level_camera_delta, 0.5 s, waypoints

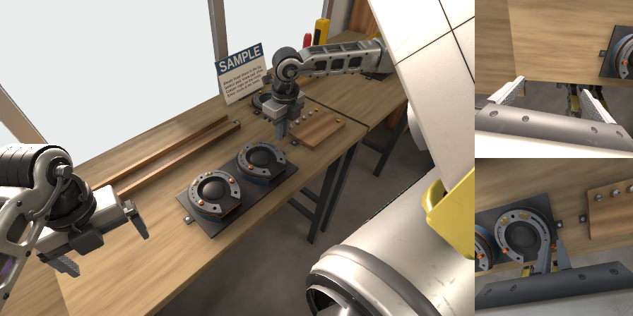R 97 480 553, 1 100 0, 76 -1 64, 12. L -248 415 193, 0 100 0, 85 0 53, 110. Base. Camera 582, -4 72 70, 100 6 0

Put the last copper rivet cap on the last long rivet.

R485501485500500500488 L500500500 B500500500
